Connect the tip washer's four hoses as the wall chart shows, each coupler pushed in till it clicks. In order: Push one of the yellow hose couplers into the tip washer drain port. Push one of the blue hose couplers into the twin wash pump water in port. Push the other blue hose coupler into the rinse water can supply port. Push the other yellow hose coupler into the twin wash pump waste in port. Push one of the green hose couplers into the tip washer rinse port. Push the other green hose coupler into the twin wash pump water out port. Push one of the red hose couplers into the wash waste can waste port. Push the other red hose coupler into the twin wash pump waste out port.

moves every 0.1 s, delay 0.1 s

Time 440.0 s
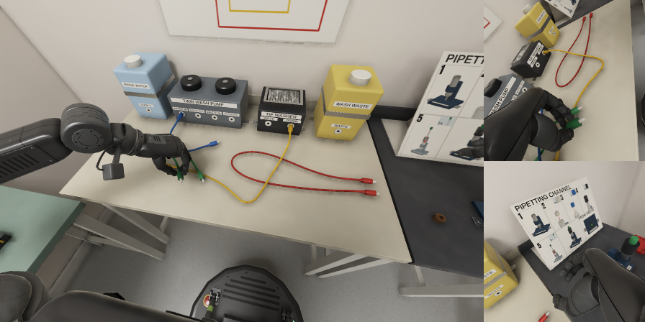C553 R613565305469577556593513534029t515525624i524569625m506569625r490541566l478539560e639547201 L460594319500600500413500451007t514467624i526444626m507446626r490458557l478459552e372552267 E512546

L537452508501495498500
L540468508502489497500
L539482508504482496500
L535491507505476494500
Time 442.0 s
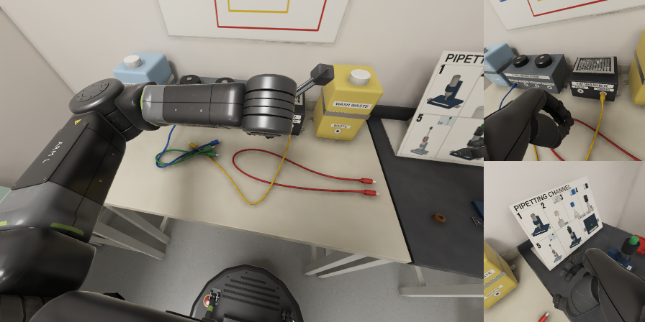C553 R613565305468577556593513534029t515525624i524569625m506569625r490541566l478539560e638547201 L523580333536592514550494414000t514455621i523451624m506449624r490457556l478458551e443549319 E512546

Lt504481491i497510496m499512494
L499500500
Lt504482491
Lt503489495i499507497m497509496r500499498l500499498
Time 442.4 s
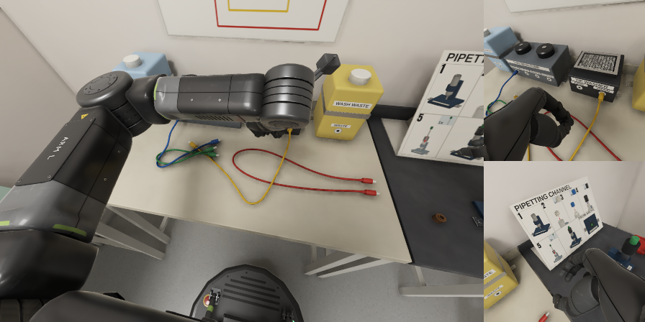C553 R613565305468577556593513534029t515525624i524569625m506569625r490541566l478539560e639547201 L525581333538592513555489417000t514455622i522451624m509449625r490457556l478458551e445547319 E512546

Lt502498498i501502499m497504498
Lt502504501i501499501m498501500l500499499 B501505500
Li501498501m499500500r500501502l501501502 B502517500
Lr500502504l501502504 B503532500
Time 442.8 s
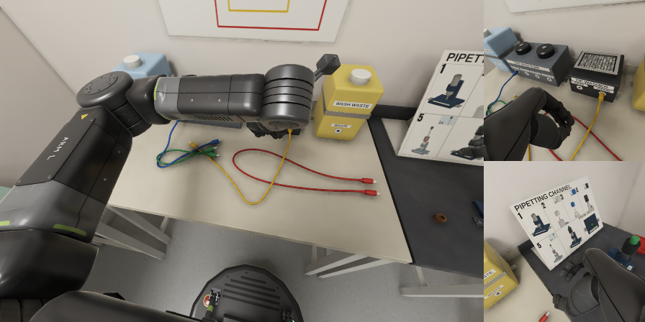C553 R613566305468576556593514534029t515525624i524569625m506569625r490541566l478539560e636547202 L524581333537592513555490417000t515459622i524450625m506449625r490456554l478457549e443547320 E512546

Lt501501500r500502504l501502504 B504545501
Lt501494498i499503499m499504498r500501504l501501503 B505555501
Lt503484493i497509496m499509495r500500502 B506561501
Lt504478489i496512494m499512493r500499499l500500499 B506560501
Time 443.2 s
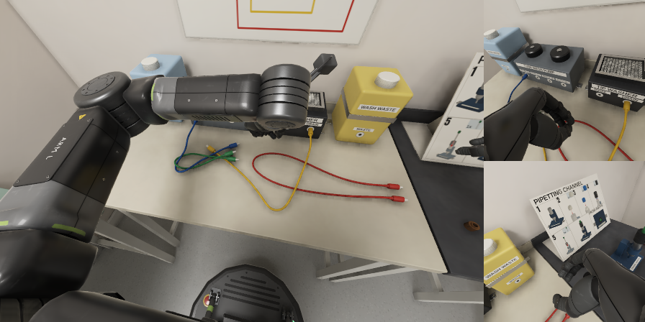C553 R612565305469577556593513534029t515525624i524569625m506569625r490541566l478539560e638547202 L524581333538592513555489417000t516457622i524450625m505451624r490458560l479459554e444548319 E512546

Lt502488495i498507497m500506497r500499497l500499498 B506554501
Lt501498499i499502499m500501500 B505545501
Lt499505502i499499501m498497502r499499498l500499498 B504533500
Lt499505501r500500499l500500499 B502518500
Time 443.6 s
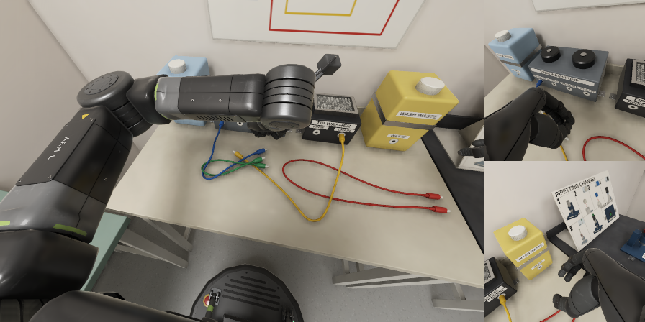C553 R614565305469577556593513534029t515525624i524569625m506569625r490541566l478539560e640547200 L526581333538592513555489417000t516456621i525449625m505452624r490457557l478458552e446547319 E512546

Lr500501501l501501501
Lm500499500r500501503l501501503
Lt500497499i499503499m500502499r500501503
Lt502486495i498508497m500507496
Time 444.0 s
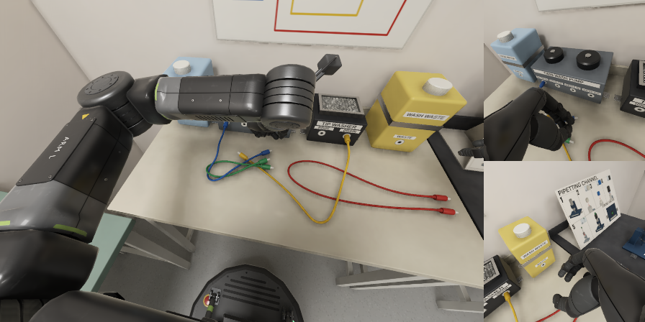C553 R613565305468576556593513534029t515525624i524569625m506569625r490541566l478539560e638547201 L525581333538592513555489417000t516460622i524450626m505451625r490458559l479459554e444547320 E512546

Lt503477490i496512494m499511493r500500499l500500499
Lt502485494i497508496m500507496r500499497l500499498
Lt500496498i499503498m499502499
Lt499505501i500499500m498497501r500499497l500499498
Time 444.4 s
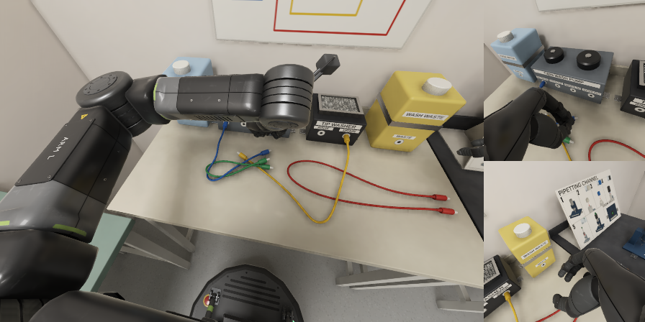C553 R613565305469577556593513534029t515525624i524569625m506569625r490541566l478539560e639547201 L525581333538592513555489417000t517455621i524450625m507452624r490458557l478459552e445547319 E512546

Lr500500499l500500499
Lr500500501l500501501
Lr500501503l501501502
L496504502500502502500t500503501i500499501m500498501r500501502l501501502e497497500
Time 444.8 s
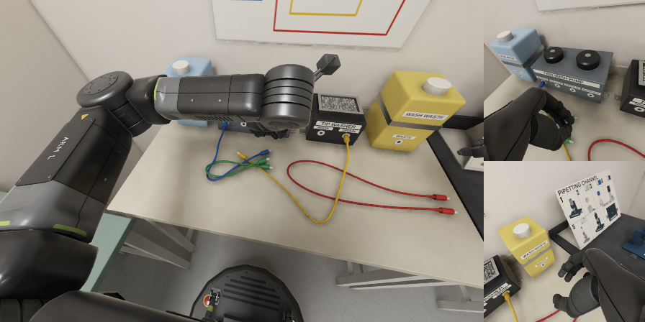C553 R613565305468577556593513534029t515525624i524569625m506569625r490541566l478539560e638547201 L525581333538592513555489417000t516460622i524449625m506450625r490458558l478459552e445547319 E512546

L491512507500505505500t500508501i501492501m500491501r499500503l501502503e491492499
L485523514500509510500t499514502i501485501m500484501r500501504l500501505e485493499
L480533520500513513500t499514501i500483500m500483500l500501505e484500498
L479539522500515515500i499489499r500500502e484507499
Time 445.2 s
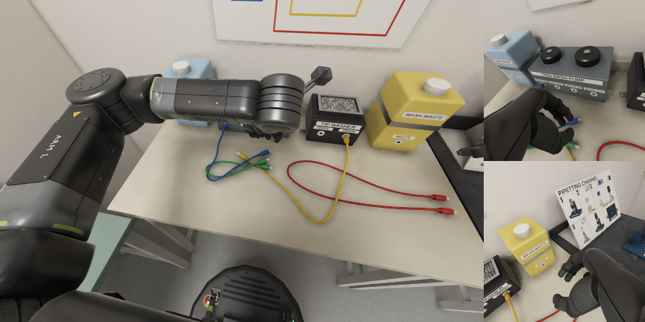C553 R613565305468577556593513534029t515525624i524569625m506569625r490541566l478539560e638547201 L520589338528595509547495412021t515472624i525436627m506436626r490459562l478461557e440546319 E512546

L482538519499515514500t500504500m500495500r500500502e487509499
L486532514499512511500r500500502l500500502e492508499
L491523509500508507500t500500501m501501500r500500502
L494515504500505504500t500499501r500500502
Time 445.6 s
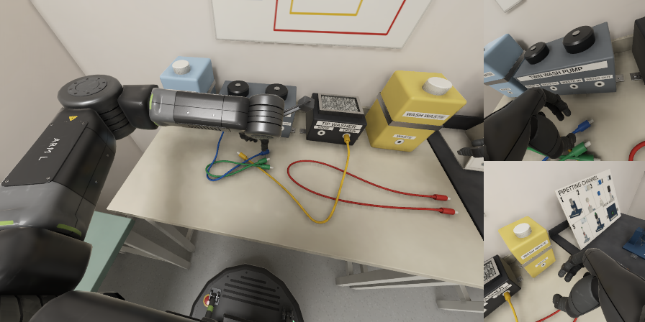C553 R613565305468577556593513534029t515525624i524569625m506569625r490541566l478539560e638547201 L514602344515599505532500405030t515476624i524431625m506431626r490459564l478461560e436549318 E512546

hold
L498501500r500501501
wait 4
L499498498
hold
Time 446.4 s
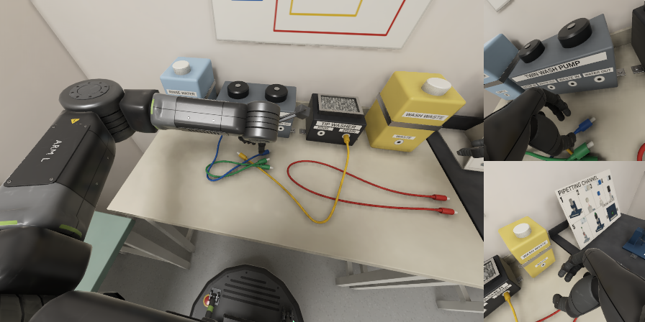C553 R613565305468577556593513534029t515525624i524569625m506569625r490541566l478539560e638547201 L513604344513599504530500405028t515475625i524431625m507432625r490460566l478461560e436550318 E512546

hold
hold
L503501501
L509504503
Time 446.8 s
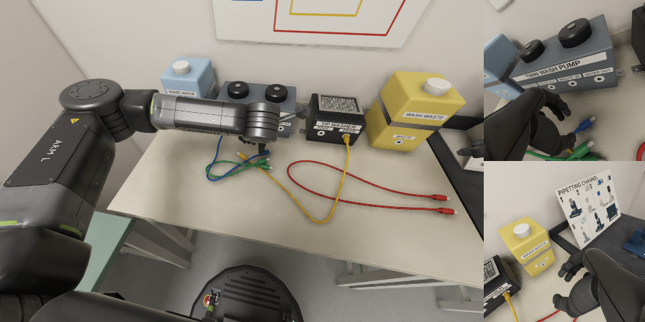C553 R613565305468577556593513534029t515525624i524569625m506569625r490541566l478539560e639547201 L514604344513599504530500405028t515475625i524431625m507432625r490460566l478461560e436550318 E512546

L515507505499500501500
L517509506
L517511506500500501500
L514512505
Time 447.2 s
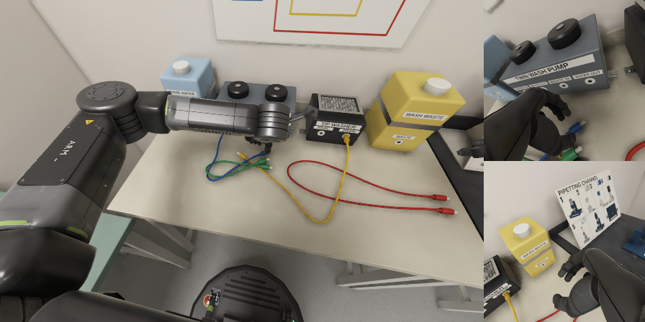C553 R613565305468577556593513534029t515525624i524569625m506569625r490541566l478539560e638547201 L520608346512599503530500405028t515475625i524431625m507432625r490460566l478461560e443552319 E512546

L508513503
L503513501500500500500
L500511500
L499507499e503501500
